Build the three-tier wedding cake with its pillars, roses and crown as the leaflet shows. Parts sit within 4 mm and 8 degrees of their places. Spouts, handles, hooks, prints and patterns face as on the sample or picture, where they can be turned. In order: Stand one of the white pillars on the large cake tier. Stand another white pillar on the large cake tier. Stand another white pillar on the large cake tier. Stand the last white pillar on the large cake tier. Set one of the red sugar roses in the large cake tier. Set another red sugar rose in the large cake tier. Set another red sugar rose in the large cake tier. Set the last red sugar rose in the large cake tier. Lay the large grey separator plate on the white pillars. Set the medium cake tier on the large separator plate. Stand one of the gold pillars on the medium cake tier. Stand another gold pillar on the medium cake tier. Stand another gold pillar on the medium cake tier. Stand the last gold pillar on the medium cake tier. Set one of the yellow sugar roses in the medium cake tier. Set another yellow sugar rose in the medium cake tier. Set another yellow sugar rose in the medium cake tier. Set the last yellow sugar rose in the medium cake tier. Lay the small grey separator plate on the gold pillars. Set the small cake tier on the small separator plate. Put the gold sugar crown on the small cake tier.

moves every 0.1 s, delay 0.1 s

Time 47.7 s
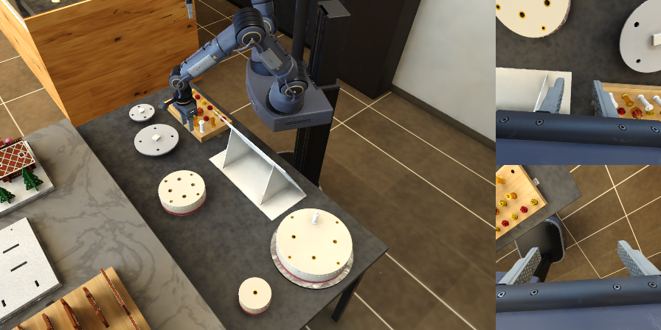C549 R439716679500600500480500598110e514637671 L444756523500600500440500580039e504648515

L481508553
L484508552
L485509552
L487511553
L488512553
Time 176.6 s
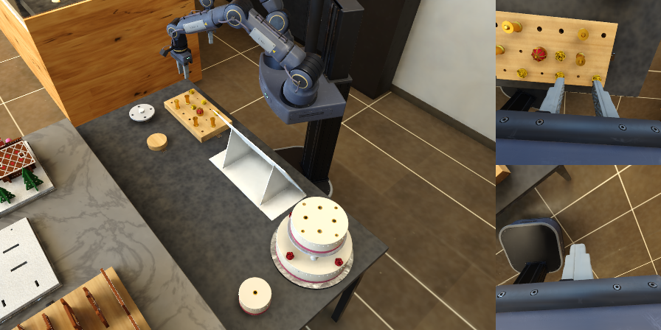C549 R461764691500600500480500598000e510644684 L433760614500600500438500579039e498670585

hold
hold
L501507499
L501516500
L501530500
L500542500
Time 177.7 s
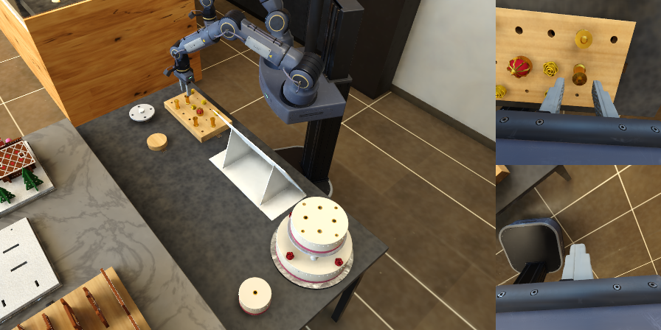C549 R461764691500600500480500598000e510644684 L432789615501600500438501579039e492686588

L501518500
L501509500
hold
L501499499
hold
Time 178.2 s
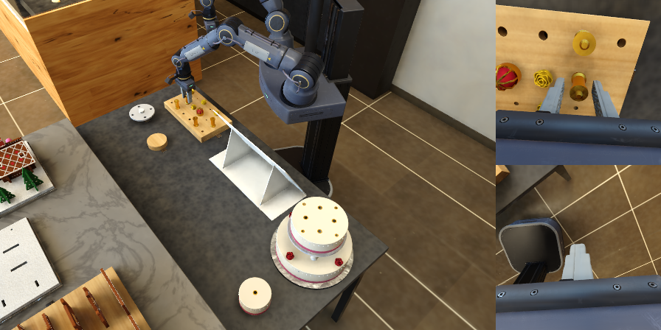C549 R461764691500600500480500598000e510644684 L432797615500600500438500579039e490692589

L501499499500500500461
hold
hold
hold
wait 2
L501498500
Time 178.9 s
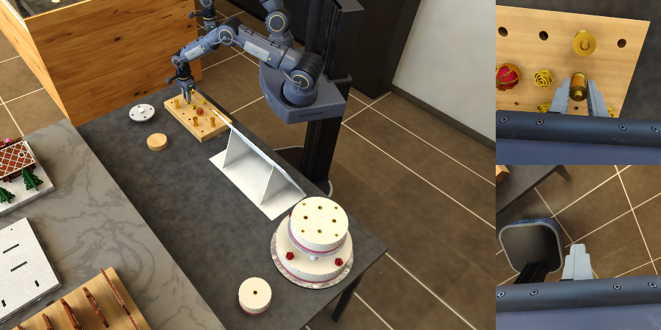C549 R461764691500600500480500598000e510644684 L432797615500600500438500579022e490692589

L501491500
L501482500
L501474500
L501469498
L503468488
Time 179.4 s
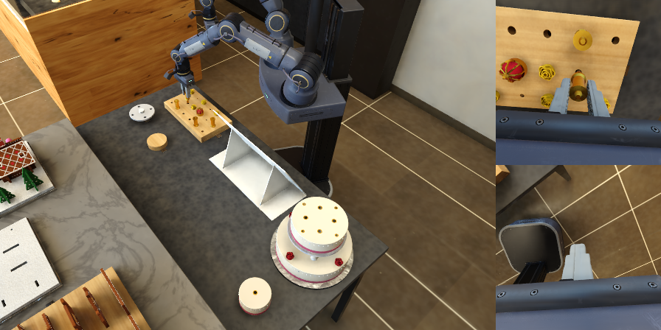C549 R461764691500600500480500598000e510644684 L432789615500600500438500579023e491688589

L505468476
L509472462
L512475452
L514479447
L515481445
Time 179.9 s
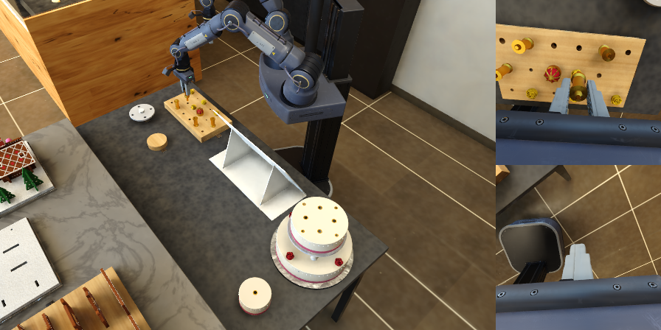C549 R461764691500600500480500598000e510644684 L435774598500600500438500579022e495671579

L516483446
L517483445500501500500
L519485446
L520485445
L521486448
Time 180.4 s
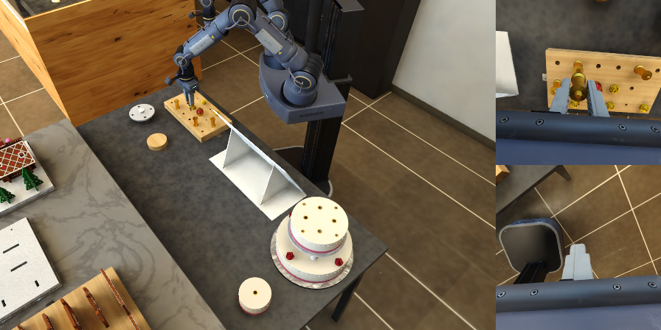C549 R461764691500600500480500598000e510644684 L443766569500600500439500579022e502657561

L522487447
L524488447
L525488447
L526488449
L527488449
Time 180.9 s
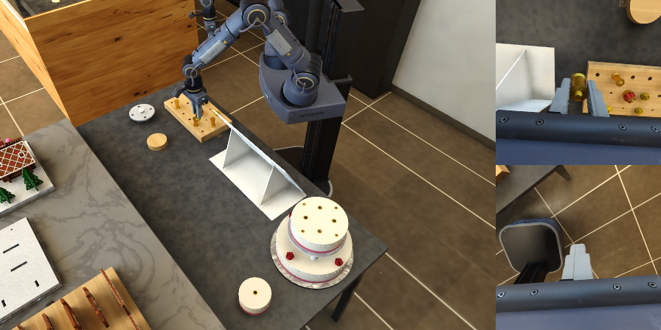C549 R461764691500600500480500598000e510644684 L454759541500600500439500579022e511649544

L528488448
L529489450
L531490451
L532490451500501500500
L534490452
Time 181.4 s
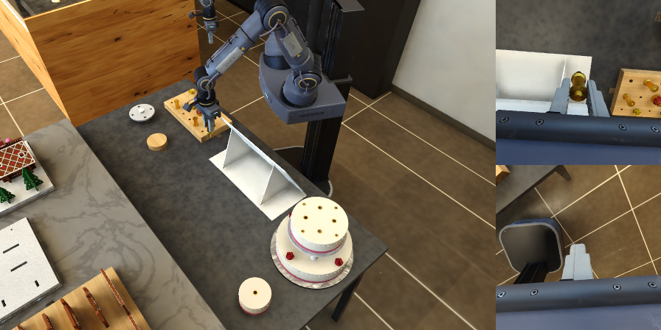C549 R461764691500600500480500598000e510644684 L468754513500600500439500579022e524643530

L534490455
L535490455
L537491454
L537492456
L539492457
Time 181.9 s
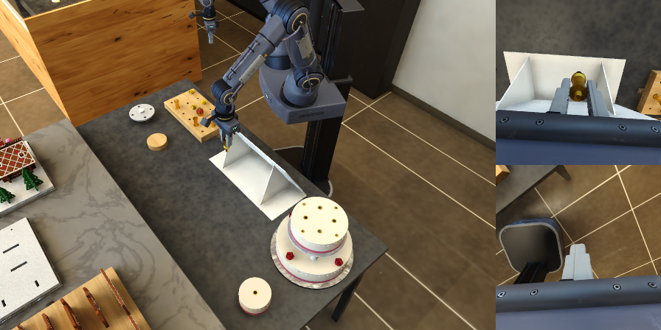C549 R461764691500600500480500598000e510644684 L486749488500600501440499580022e537641521

L539492459
L540492460
L543492459
L542493461499501500500
L544494462
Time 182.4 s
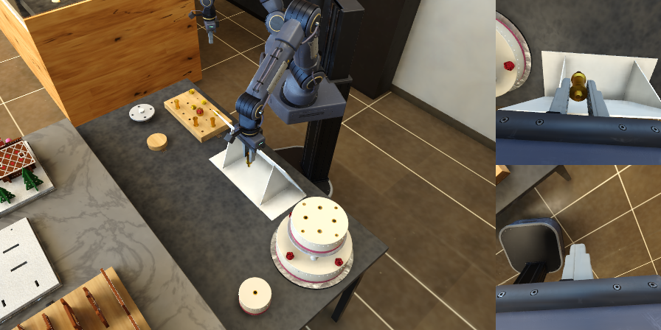C549 R461764691500600500480500598000e510644684 L507745466500600501440499580022e546641516

L545494463
L545495464
L546495465
L547496466
L548497467
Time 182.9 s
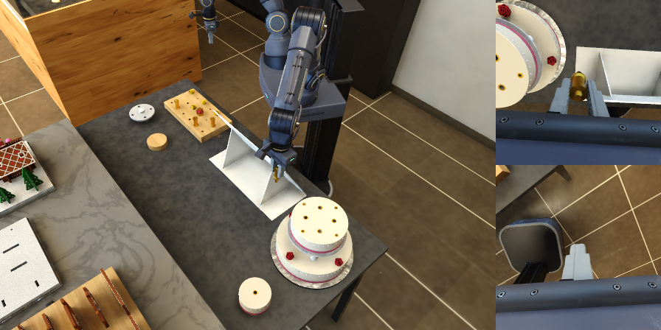C549 R461763691500600500480500598000e510644684 L530742445500600500440500580022e550643510

L550498467
L549499469
L549501471
L546504474
L535508481500501500500
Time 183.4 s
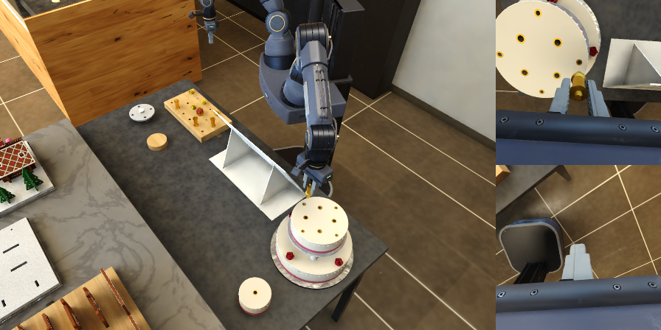C549 R461763690500600500480500598000e510644684 L555743428500600500440500580022e552650500

L521509489
L509505496
L503501500
hold
hold
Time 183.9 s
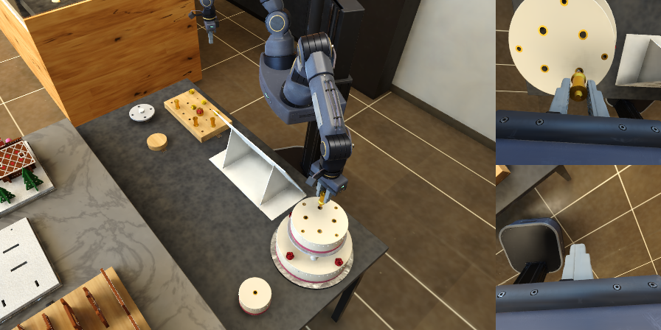C549 R461763690500600500480500598000e509644684 L563746423500600500441500581022e554655494

hold
hold
hold
L500499502
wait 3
L501503501
L501507501
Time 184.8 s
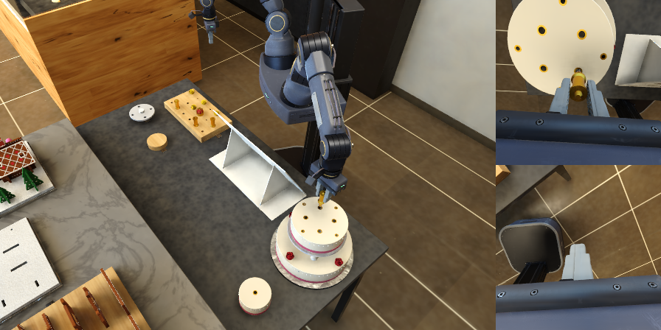C549 R461763690500600500480500598000e509644684 L563746423500600500441500581022e554655494

L501512501
L501514501
L501516501
R501500501 L501516502
L501516501500500500500
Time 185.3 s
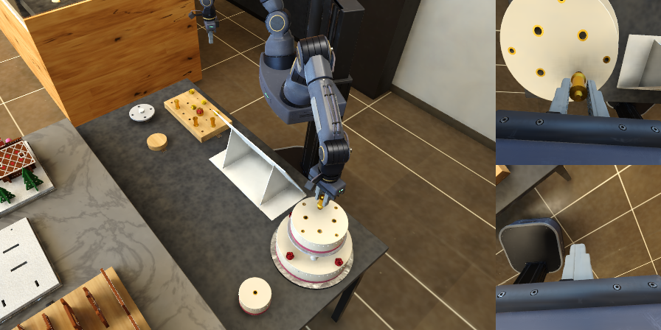C549 R461764691500600500480500598000e509644684 L563752423500600500441500581022e553657492

L501513501
L501510501
hold
hold
L501503501501500500513
L501500501501500500517
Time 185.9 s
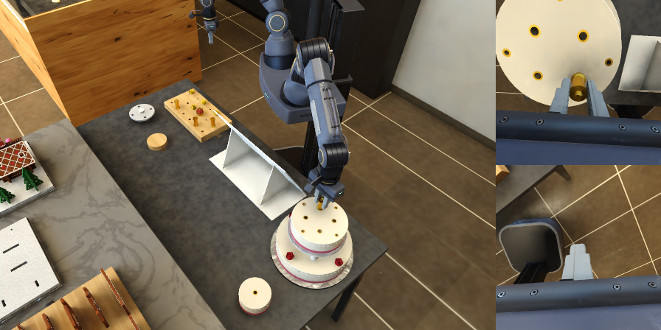C549 R461764691500600500480500598000e509644684 L563755424500600499441500581022e553658491

hold
hold
hold
L501497501
L501491501
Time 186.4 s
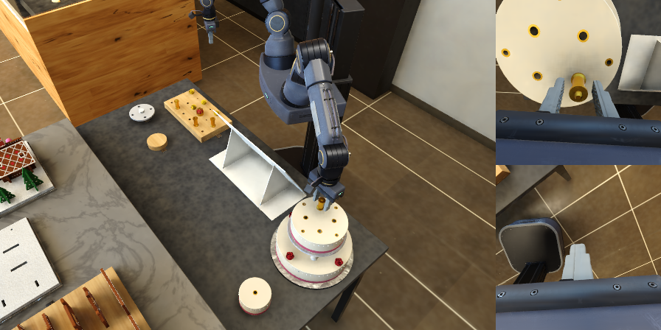C549 R461764691500600500480500598000e509644684 L563755424500600500441500581039e553658491

L500483501
L500474501
L498469502
L488472507
L475479514
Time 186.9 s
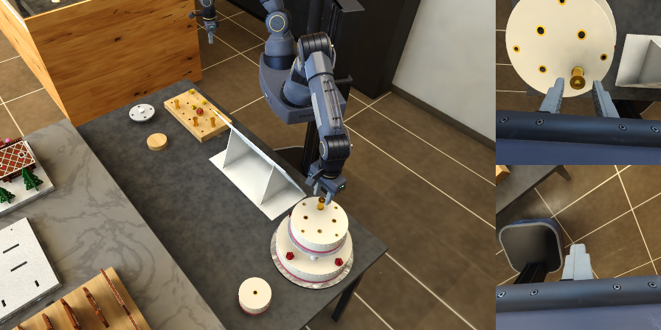C549 R461764691500600500480500598000e509644684 L562745424500600500441500581039e554655495

L462486521
L455492525
L451496528
L451499529
L452501529e491491516
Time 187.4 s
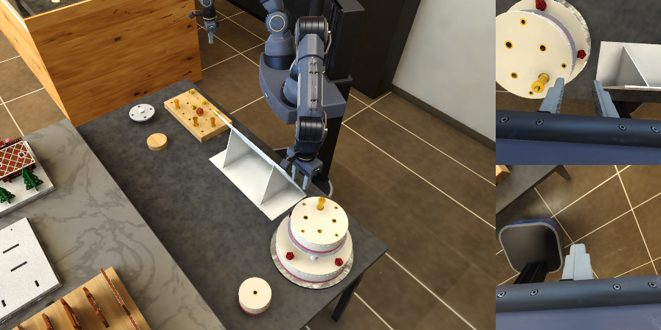C549 R461764691500600500480500598000e509644684 L542739435500600500441500581039e551646505

L452502530500499500500
L455503531
L455504532
L455505533
L456505533
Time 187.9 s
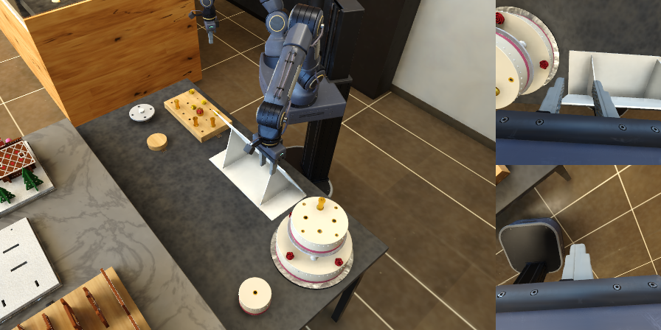C549 R461764691500600500480500598000e510644684 L517740452500600500440500580039e548642513

L457506535
L458506536
L459507537
L460508538
L460508539
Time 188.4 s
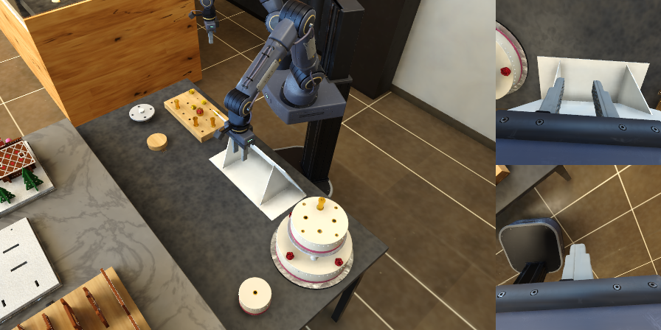C549 R461764691500600500480500598000e510644684 L494744471501600500440500580039e541642517

L461508540
L463508540
L464509541
L465509541500499501500
L466509542
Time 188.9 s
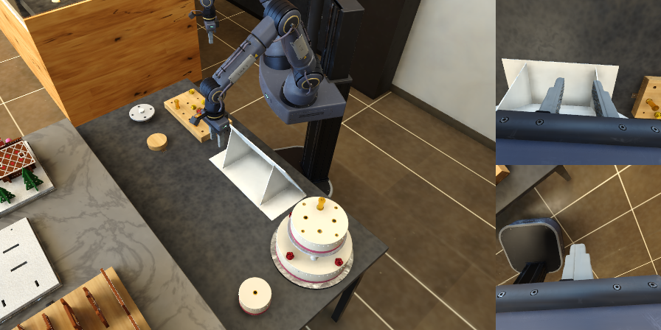C549 R461764691500600500480500598000e510644684 L474749493500600500440500580039e530643522

L467510543
L467510545
L469510544
L470511546
L471511547
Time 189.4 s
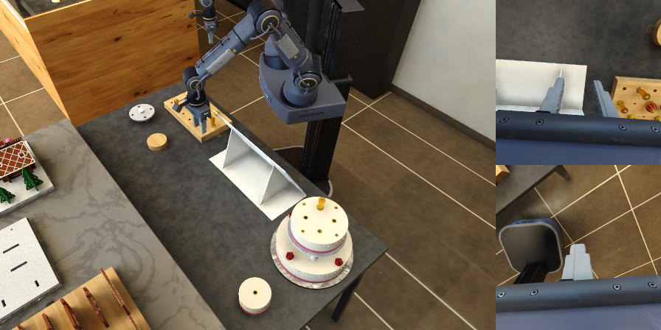C549 R461764691500600500480500598000e510644684 L457754517500600500440500580039e517647532

L473511546
L474512548
L475512548500499500500
L476513548
L477513549
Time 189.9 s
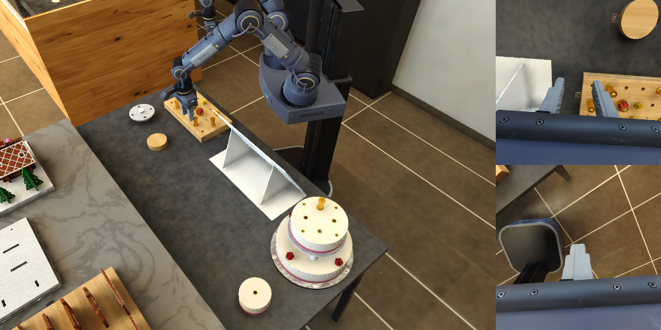C549 R461764691500600500480500598000e510644684 L442761542500600499439501579039e505654545

L478513548
L479514549
L481515548
L482515549
L483516549
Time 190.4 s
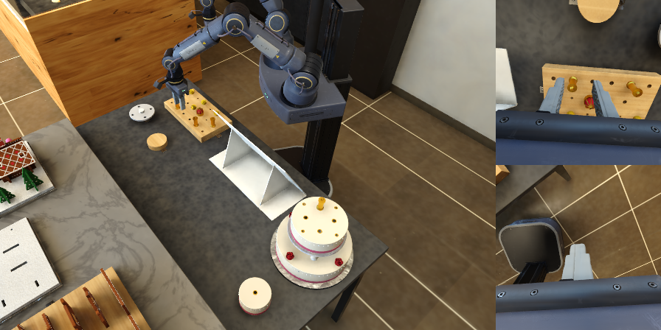C549 R461764691500600500480500598000e510644684 L431769570501600499439501579039e495666561

L484517550
L485519550
L486521547
L488525541
L491528535
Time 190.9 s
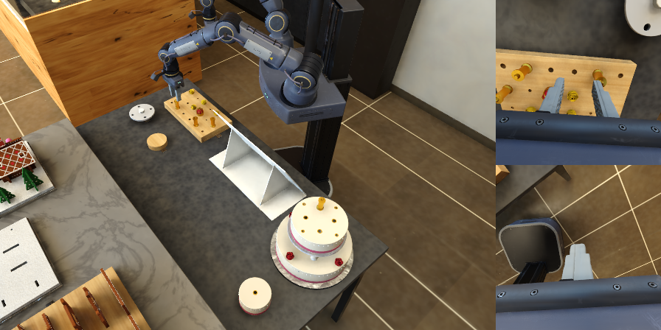C549 R461764691500600500480500598000e510644684 L422779596501600499439501579039e489683576

L496530520
L500530507501499501500
L501527500
L500520499
L501510499
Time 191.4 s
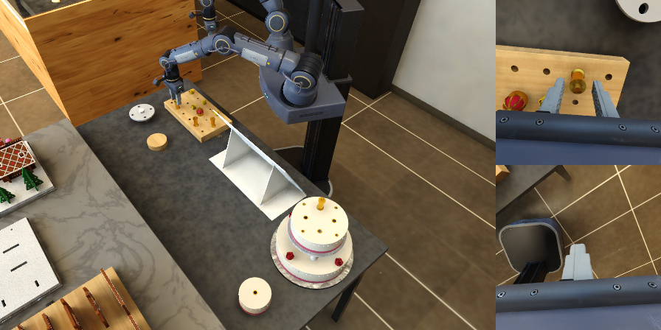C549 R461764691500600500480500598000e510644684 L420794606500600500438500579039e486699583

L501503499
hold
hold
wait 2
L502499498
hold
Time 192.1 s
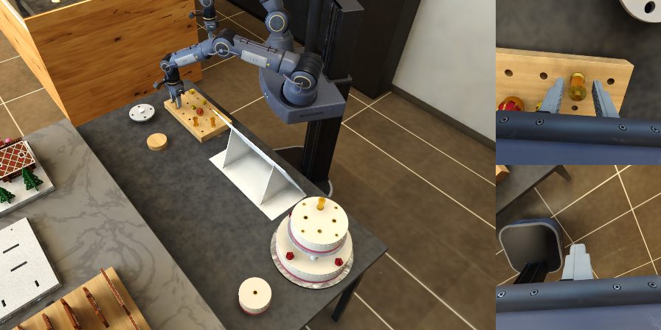C549 R461764691500600500480500598000e510644684 L420797606500600500438500579039e485701583

hold
hold
L502499499500500500461
hold
L501499499
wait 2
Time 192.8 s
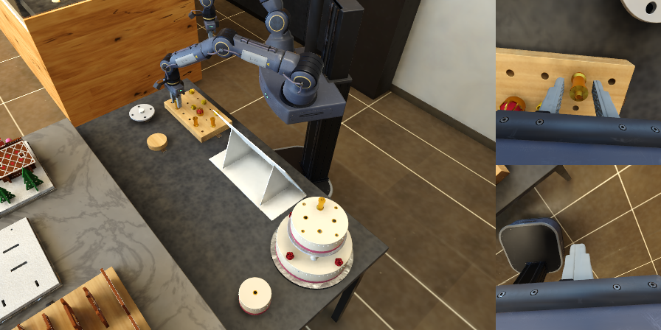C549 R461764691500600500480500598000e510644684 L420797606500600500438500579035e485701582

hold
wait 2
L501495499
L501487499
L501478500
L501472500
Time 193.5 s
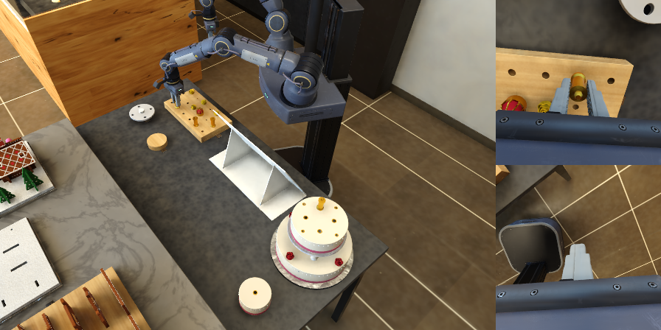C549 R461764691500600500480500598000e510644684 L420795606500600500438500579022e485699582

L504469495
L508467487
L514469475
L521473464e513458483
L525477456
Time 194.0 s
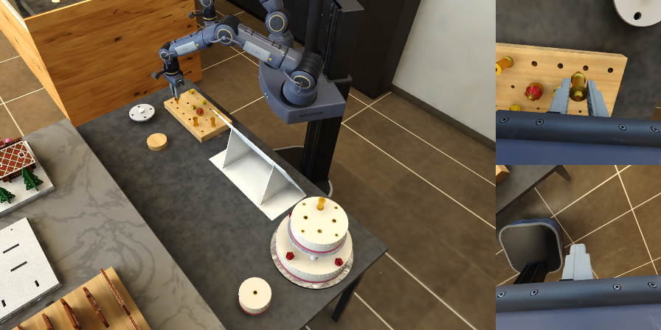C549 R461764691500600500480500598000e510644684 L423780601500600500438500579022e489683578

L527479454500501499500
L528481452
L529483452
L529484452
L529485452
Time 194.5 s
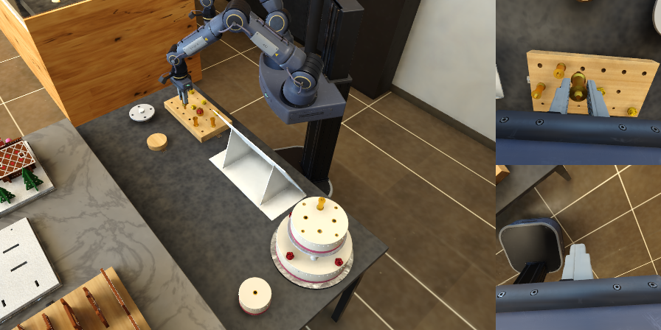C549 R461764691500600500480500598000e510644684 L436769576500600500439500579022e498663564

L530485452
L530486453
L530487453
L530488454
L530488453
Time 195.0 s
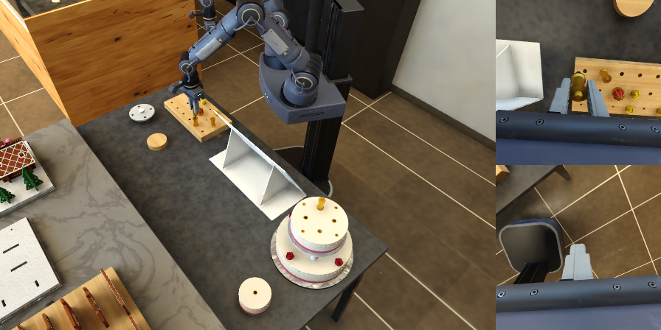C549 R461764691500600500480500598000e510644684 L450762551500600500439500579022e509650549

L531488452
L532489454
L532490454499501500500
L532490454
L532490454
